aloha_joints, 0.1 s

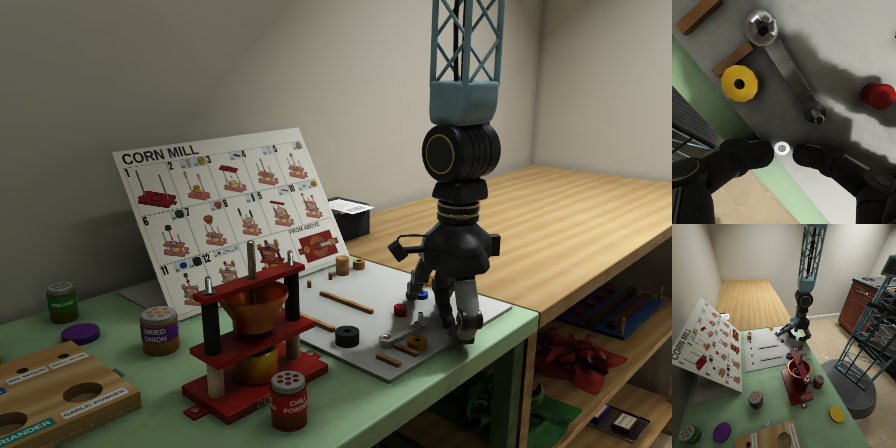R joints 36 67 0 113 -3 0 27, 481 -303 11, 0 0 -100, 51 -86 0, 17, tips 0 -22 158, 30 125 156, 0 19 159, -30 124 157. Torso joints 810. Camera 320 546 431, 37 -89 -28, -92 -38 -1
[0.626, 1.163, 0.002, 1.975, -0.056, 0.006, 0.466, 0.11, 0.000, -0.022, 0.158, 0.030, 0.125, 0.156, 0.000, 0.019, 0.159, -0.030, 0.124, 0.157, 0.810]

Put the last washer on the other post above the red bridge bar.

[0.626, 1.168, 0.001, 1.971, -0.055, 0.005, 0.466, 0.07, 0.000, -0.020, 0.158, 0.030, 0.125, 0.157, 0.000, 0.015, 0.159, -0.030, 0.125, 0.157, 0.810]
